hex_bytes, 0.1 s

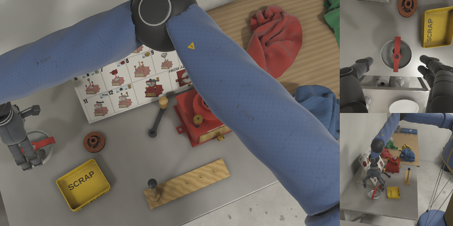R -418 1083 382, -1 100 0, 39 0 -92, 121, tips 0 -72 177, 15 71 178, -15 71 178. Base. Camera 1213, -1 92 40, 100 1 0

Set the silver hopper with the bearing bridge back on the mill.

7FC7FF882800800800351800800800800800800800800800800800800
